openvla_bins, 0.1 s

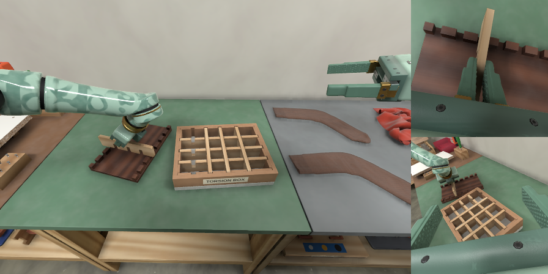R 275 -126 376, -86 -13 50, 47 -59 66, 110. L -287 14 592, -63 44 65, 27 -65 71, 10. Base. Head 11 43. Camera 1017, 0 -73 -68

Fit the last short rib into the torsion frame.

128 128 128 128 128 128 255 131 116 117 128 131 131 0 128 128 128 128 128
